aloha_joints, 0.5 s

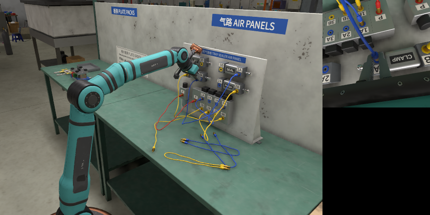R joints -27 8 77 -5 49 7, 813 359 1149, 66 26 -71, -37 93 0, 12. Base. Camera 214 -944 1597, 25 88 -41, 96 -28 0
[-0.463, 0.144, 1.349, -0.085, 0.863, 0.117, 0.11, 0.000, 0.000, 0.000]

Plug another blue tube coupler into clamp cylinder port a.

[-0.460, 0.173, 1.321, -0.084, 0.855, 0.115, 0.00, 0.000, 0.000, 0.000]
